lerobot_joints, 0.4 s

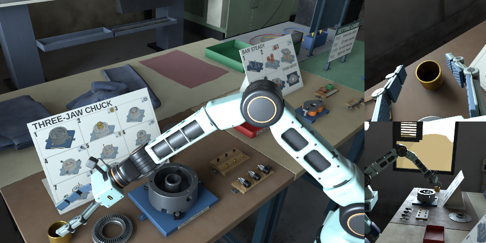R joints -14 46 12 87 94 23 58, 677 414 89, 46 71 -53, 84 -54 -1, 82. Torso joints 325. Camera 68 691 805, 50 -67 -55, -79 -61 3
{"j1.pos": -14.2, "j2.pos": 45.9, "j3.pos": 12.2, "j4.pos": 87.0, "j5.pos": 93.9, "j6.pos": 23.3, "j7.pos": 58.5, "grip.pos": 59, "t1.pos": 325.0}

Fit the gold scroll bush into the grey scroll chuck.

{"j1.pos": -15.0, "j2.pos": 50.2, "j3.pos": 12.9, "j4.pos": 84.0, "j5.pos": 96.8, "j6.pos": 22.2, "j7.pos": 54.9, "grip.pos": 59, "t1.pos": 325.0}
